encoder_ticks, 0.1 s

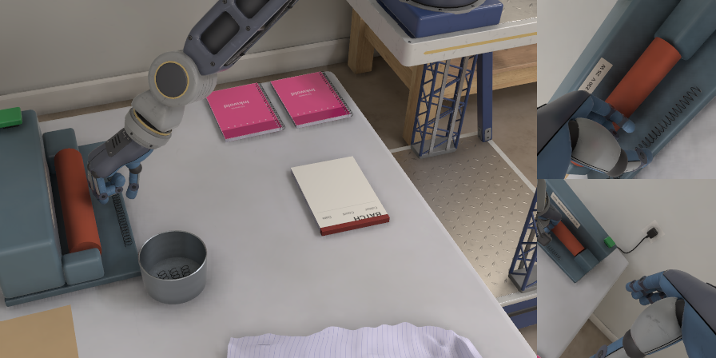R joints -17 21 24 114 -66 33 90, 639 123 271, 0 0 -100, 100 0 0, 81, tips 13 -10 103, 18 89 104, 3 90 105, -11 90 102. L joints 45 66 35 85 94 -8 -135, 810 341 42, 2 0 -100, -100 0 -2, 14, tips 12 -20 105, 13 -58 106, 5 -36 62, -9 -34 56. Torso joints 523. Camera 848 1146 749, -24 -72 -66, -95 31 1
1857,2282,2318,3344,1302,2418,3073,81,13,-10,103,18,89,104,3,90,105,-11,90,102,2562,2803,2442,3011,3119,1951,507,14,12,-20,105,13,-58,106,5,-36,62,-9,-34,56,523

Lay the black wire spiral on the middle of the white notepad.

1857,2282,2318,3344,1302,2418,3073,81,13,-10,103,18,89,104,3,90,105,-11,90,102,2556,2806,2434,3008,3110,1957,519,14,12,-20,105,13,-58,106,5,-36,62,-9,-34,56,523
